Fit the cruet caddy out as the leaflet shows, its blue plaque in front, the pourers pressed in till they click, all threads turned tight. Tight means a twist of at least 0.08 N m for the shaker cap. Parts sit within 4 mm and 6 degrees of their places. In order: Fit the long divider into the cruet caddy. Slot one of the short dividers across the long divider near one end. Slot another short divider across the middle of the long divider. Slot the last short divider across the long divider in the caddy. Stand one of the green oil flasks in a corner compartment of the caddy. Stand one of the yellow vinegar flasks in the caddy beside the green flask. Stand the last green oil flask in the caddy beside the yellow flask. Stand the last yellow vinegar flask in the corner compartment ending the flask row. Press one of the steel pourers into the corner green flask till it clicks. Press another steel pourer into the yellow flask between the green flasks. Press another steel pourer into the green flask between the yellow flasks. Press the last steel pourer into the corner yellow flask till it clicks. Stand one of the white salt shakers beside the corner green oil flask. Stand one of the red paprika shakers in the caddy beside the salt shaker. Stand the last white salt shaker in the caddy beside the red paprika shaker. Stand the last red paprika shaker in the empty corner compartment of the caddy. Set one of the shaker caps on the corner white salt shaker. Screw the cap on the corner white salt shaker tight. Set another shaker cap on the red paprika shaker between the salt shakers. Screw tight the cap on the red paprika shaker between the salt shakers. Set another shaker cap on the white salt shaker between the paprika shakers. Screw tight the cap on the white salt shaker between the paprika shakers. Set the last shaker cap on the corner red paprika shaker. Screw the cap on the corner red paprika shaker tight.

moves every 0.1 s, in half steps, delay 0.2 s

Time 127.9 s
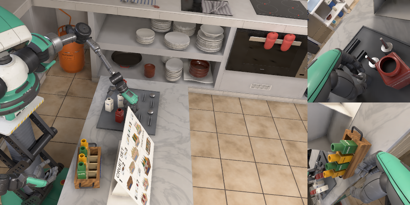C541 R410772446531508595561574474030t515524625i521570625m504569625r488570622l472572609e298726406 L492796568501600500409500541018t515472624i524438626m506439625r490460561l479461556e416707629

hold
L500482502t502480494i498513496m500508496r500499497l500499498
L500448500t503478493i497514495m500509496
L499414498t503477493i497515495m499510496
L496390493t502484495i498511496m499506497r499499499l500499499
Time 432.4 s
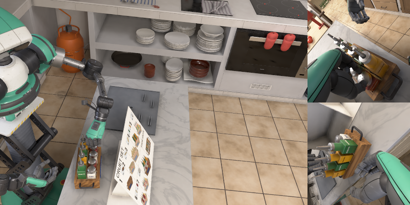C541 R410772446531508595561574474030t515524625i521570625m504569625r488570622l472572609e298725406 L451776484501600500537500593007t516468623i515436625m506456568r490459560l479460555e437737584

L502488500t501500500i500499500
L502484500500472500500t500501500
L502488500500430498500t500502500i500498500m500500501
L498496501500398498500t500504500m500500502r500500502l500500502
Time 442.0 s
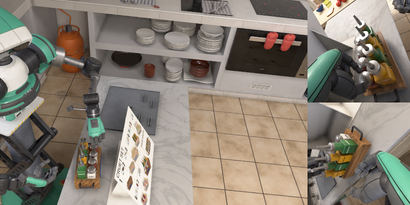C541 R410772446531508595561574474030t515524625i521570625m504569625r488570622l472572609e298725406 L451775484499600501462499592012t515472624i515433626m507457573r490460565l479461559e434738590

L500518498499462498500
L500520502502528499500
L500512502502582500500
L501508504502612500500
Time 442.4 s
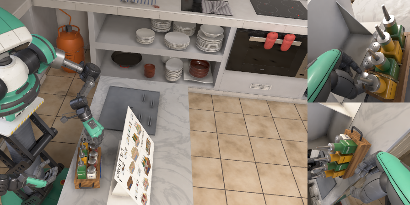C541 R410772445531508595561574474030t515524625i521570625m504569625r488570622l472572609e298725406 L451777484500600500425500566010t515471624i515434626m507457574r490460566l479461560e433744585

L501508502500618502500t499501500
L501508502500616502500e521464497
L501506502500614502500i500502499
L501506502498590501500
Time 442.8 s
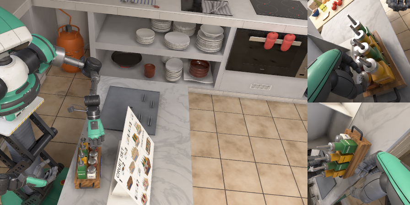C541 R410772446531508595561574474030t515524625i521570625m504569625r488570622l472572609e298725406 L450777484500600501487499599011t516471624i515433626m507457574r490459566l479461560e435738590

L500504500498550501500t499501501i500503500
Lt499498500i500504500l500500499
L500504502500504502500t500493498i501507498m500500498r500500498l500500498
Lt500493498m500500497r500500497l500500497
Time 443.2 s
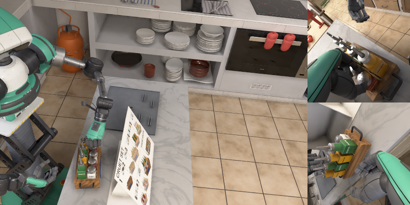C541 R410772446531508595561574474030t515524625i521570625m504569625r488570622l472572609e298725406 L451777484501600500536500593012t515473624i515434626m507457574r490459566l479461560e438735585

Lt500492498i501508498m500500497
Re504490499 L502502500t500495499i501505499e496492499
L502494500t500498500i500501500m500500501r500500501l500500501
L502484500500492500500t500501500i500499500m500500502
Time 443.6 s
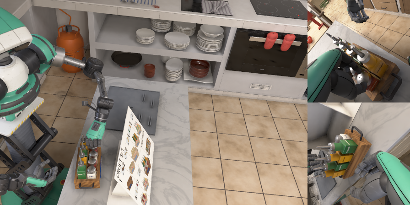C541 R410772446531508595561574474030t515524625i521570625m504569625r488570622l472572609e298725406 L450777484500600500537500593010t515471624i515435625m507456571r491460563l479461557e438735585

L500488500502456499500
L500490500502416499500r500500501l500500501e483518535
L498496500500390500500t500502500i500499500m500500501r500500501e467548527
L498498500498380500500t500500501i500501500m499500502r499500502l500500501
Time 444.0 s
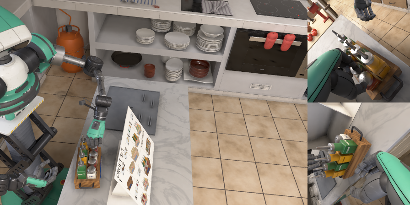C541 R410772445531508595561574474030t515524625i521570625m504569625r488570622l472572609e298724406 L451775484501600501519499598011t515471624i515434625m507457572r491460564l479461558e437733586

L500496498499376498500t500497500i500502500m499500501r499500501
L500498498499382496500t500499500i500500501m500500501r500500501
L500508498500420498500
L500520498500464498500
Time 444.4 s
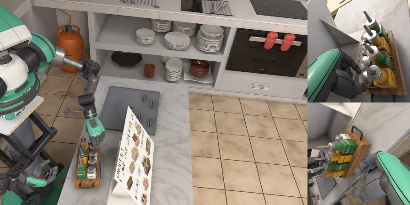C541 R410772446531508595561574474030t515524625i521570625m504569625r488570622l472572609e298724406 L451775484499600500442499581010t515471624i515435625m506457574r490460566l478461559e432741589

L502526500i500501499
L500524502
L500522502
Lt500499500i500504499
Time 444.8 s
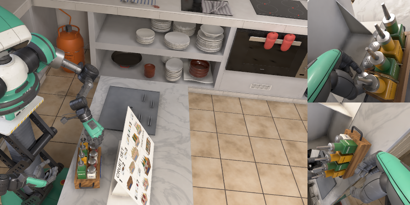C541 R410772446531508595561574474030t515524625i521570625m504569625r488570622l472572609e298724406 L451777484500600500423501564011t515472624i515434625m507457574r490460566l478461559e430746584

Lt501495499i501508498m500500498r500500498l501500499
Lm500500497r500500497l501499498
Lm500500497l501500497
L500520502502508500500i501507499m500500497r500500497l500500498
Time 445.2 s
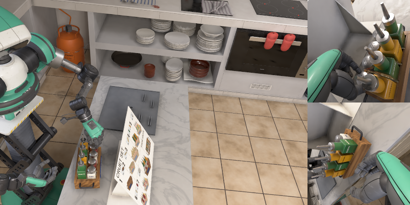C541 R409772446531508595562574474030t515524625i521570625m504569625r488570622l472572609e298724406 L451778484501600500423501564010t514471623i515435625m507457573r490460565l479461559e430746584

L501520502502522500500r500499498l500500498
L501522502502534500500
L501522502501540502500
L501522502501542502500
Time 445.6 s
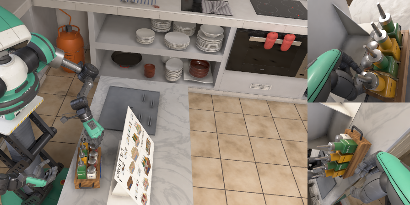C541 R409772446531508595562574474030t515524625i521570625m504569625r488570622l472572609e298724406 L451777484501600500429501571010t515471623i515435625m507456570r490459562l479461556e430745585

L501524502501542502500
L503524505502542500500
L503524505502542500500
L503524503501542502500m500500499r499500499
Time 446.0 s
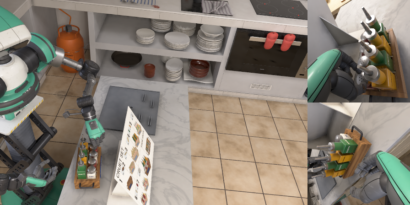C541 R409772446531508595562574474030t515524625i521570625m504569625r488570622l472572609e298724406 L451778484501600500451501587010t515471623i515435625m507456570r490459562l479460555e431743588

L503524503501540502500
L503524503501540502500
L501524502501542502500
L501524502501542502500
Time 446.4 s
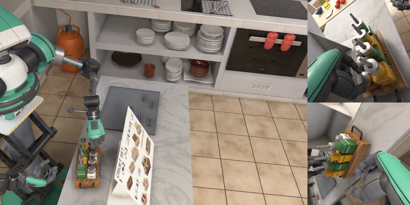C541 R409772446531508595562574474030t515524625i521570625m504569625r488570622l472572609e298724406 L451777484501600500477500597010t517471623i515435625m507456569r490459561l479460555e433740590

L501524502501542502500
L501524502502542500500
L501524502502544500500
L500524502501544502500
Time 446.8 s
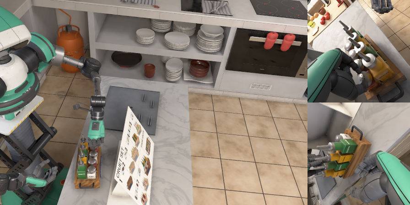C541 R409772446531508595562574474030t515524625i521570625m504569625r488570622l472572609e298724406 L451777483501600500504500600010t519471623i515435625m507456569r490459561l479460555e434738589

L500524502501544502500
L500524502500536502500
hold
L502500499500494500500
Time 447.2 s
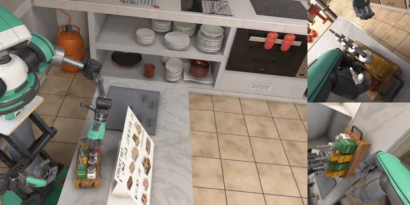C541 R409772446531508595562574474030t515524625i521570625m504569625r488570622l472572609e298724406 L451778483501600500532500595010t521471623i515435625m507456569r490459561l479460555e436737585

L502500499502490500500
hold
L502506500t498495499
Lt499495499
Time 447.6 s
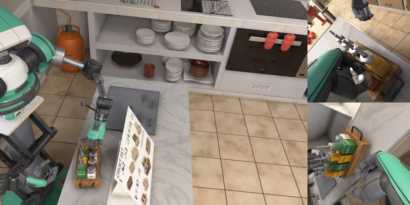C541 R410772446531508595561574474030t515524625i521570625m504569625r488570622l472572609e298724406 L451777483501600500531500595008t519470623i516437625m507457569r490459561l479460555e436737584

L500504500t499496499i500503499
L502498500t500499500i500501500
L502490500t500501500i500499500
L502482500t500502500i500499500
L500480500t499502500i500497500m500500501r500500501
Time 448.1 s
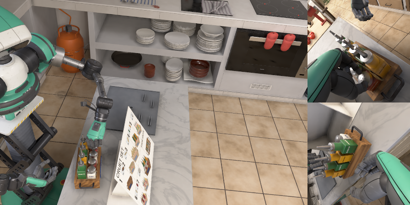C541 R410772446531508595561574474030t515524625i521570625m504569625r488570622l472572609e298724406 L451777483501600500531500595009t519470624i515437625m507457569r490459561l479460555e436737584

L500486500t498502500i500496500m500500502r500500502l500500502
Lt497502501m500501503r500501503
Lm499501503r500501503
Lm499500502r500500502l500500502
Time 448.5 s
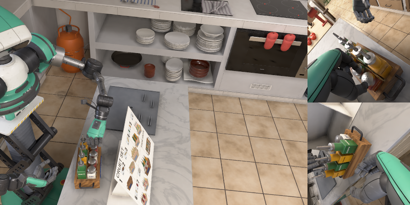C541 R410772446531508595561574474030t515524625i521570625m504569625r488570622l472572609e298724406 L452774483501600500532500595012t518473624i516434625m507457570r490459562l478460556e437736584

Lt499501500m500499502r500500502
L498480500
L498448500t499502500i499499501l501500501
L500418500t499507500i499493500
L500404502t500512500i500488500
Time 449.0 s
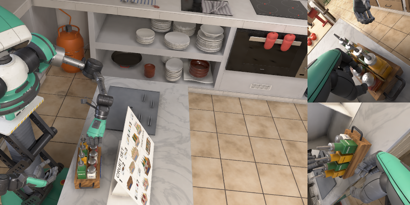C541 R410772446531508595561574474030t515524625i521570625m504569625r488570622l472572609e298724406 L451771483500600500532500595015t515475624i516432625m507457573r490460566l478461559e437736584

L495402511t500514500i500486500
L486406525
L476426550i500495500
L465450570e488476565
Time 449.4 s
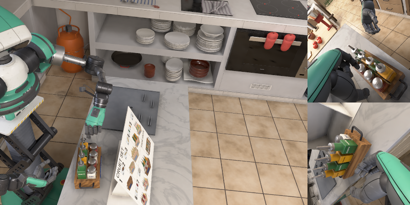C541 R410772446531508595561574474030t515524625i521570625m504569625r488570622l472572609e298724406 L451753484501600500532500595035t515487624i515419625m507456574r490460566l479461559e440730583

L457474584
L452488589
L452498587
L459502578
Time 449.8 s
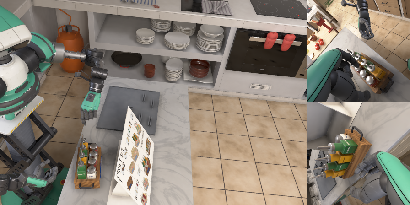C541 R410772446531508595561574474030t515524625i521569625m504569625r488570622l472572609e298724406 L444743498501600499532500595039t515490624i515416625m507456574r490460566l479461559e438725595

L471502553
L486502525
hold
hold
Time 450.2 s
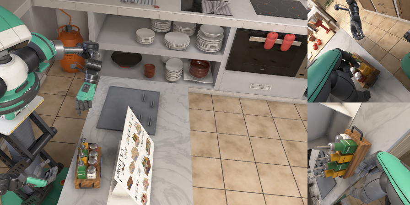C541 R410772446531508595561574474030t515524625i521570625m504569625r488570622l472572609e298724406 L436743512501600499532500595039t515490624i515416625m507456574r490460566l479461559e430723610

hold
hold
hold
hold
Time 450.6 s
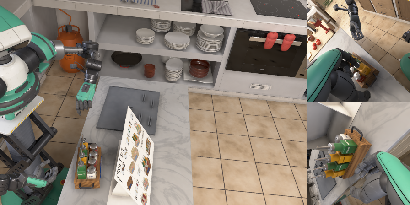C541 R410772445531508595561574474030t515524625i521570625m504569625r488570622l472572609e298724406 L436743512500600500532500595039t515490624i515416625m507456574r490460566l479461559e430723611

hold
hold
hold
hold
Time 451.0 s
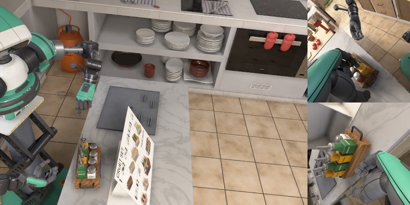C541 R410772446531508595561574474030t515524625i521570625m504569625r488570622l472572609e298724406 L436743512500600500532500595039t515490624i515416625m507456574r490460566l479461559e430723611

hold
hold
hold
hold
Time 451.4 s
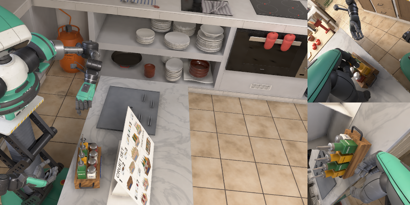C541 R410772446531508595561574474030t515524625i521570625m504569625r488570622l472572609e298724406 L436743512500600500532500595039t515490624i515416625m507456574r490460566l479461559e430723611

done
